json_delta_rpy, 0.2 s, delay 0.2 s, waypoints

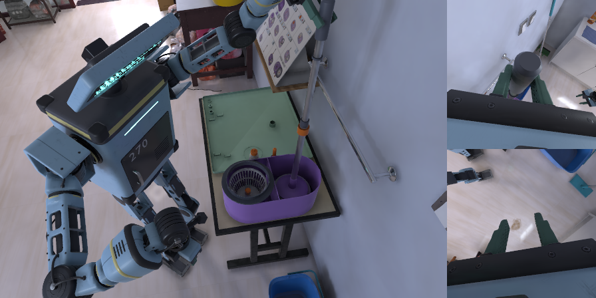R 417 -261 1077, 0 0 -100, 100 -6 0, 45. L 564 284 1567, 73 -38 -57, -46 -89 1, 32. Base. Camera 728 -446 1959, -36 52 -77, 86 50 -7

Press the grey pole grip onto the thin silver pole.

{"right": {"position": {"x": 0.0, "y": 0.0, "z": 0.4}, "rotation": {"roll": 0.2, "pitch": -0.2, "yaw": 0.0}}, "left": {"position": {"x": -1.0, "y": -0.2, "z": -42.3}, "rotation": {"roll": 0.0, "pitch": 0.1, "yaw": 0.3}, "grip": 0.00}, "base": {"forward": 0.0, "left": 0.1, "turn_left": 0.0}}
